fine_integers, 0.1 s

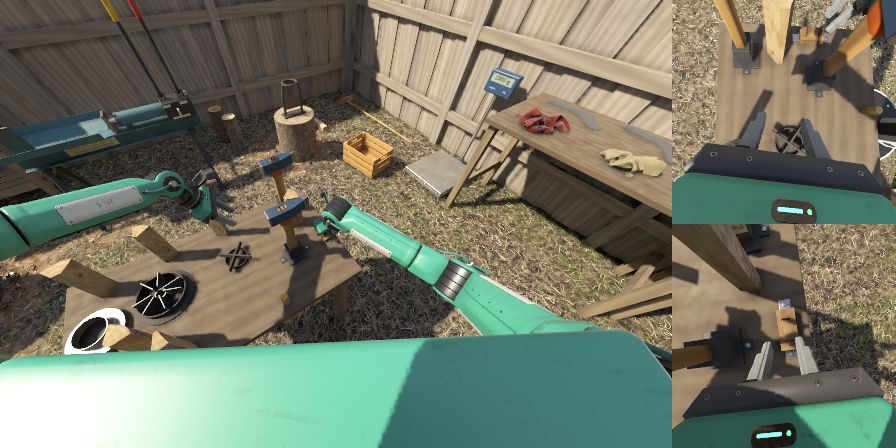R 633 22 81, 35 22 -91, 52 -85 0, 34. L 616 332 195, 17 -47 -87, -94 -35 0, 52. Base. Camera 130 -1 785, 60 -3 -80, -4 -100 0
63298,2182,8077,-28496,-8036,-6093,3395,61621,33217,19528,22863,-15835,6074,5190,0,0,0

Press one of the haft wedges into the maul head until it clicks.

63302,2175,8113,-28493,-8044,-6092,3395,61598,33218,19543,22863,-15833,6077,5190,-1,3,3
